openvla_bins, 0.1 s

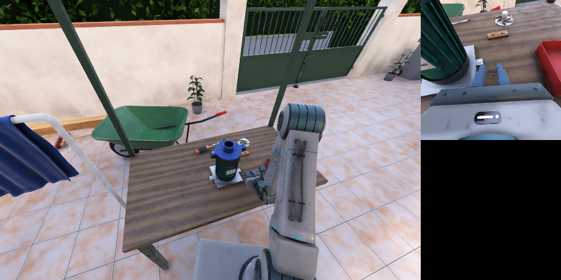R 215 184 847, -14 -20 97, 99 -12 12, 26. Base. Head 7 42. Camera 750, 0 -74 -67

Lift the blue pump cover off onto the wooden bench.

128 132 132 128 128 128 60 128 128 128 128 128
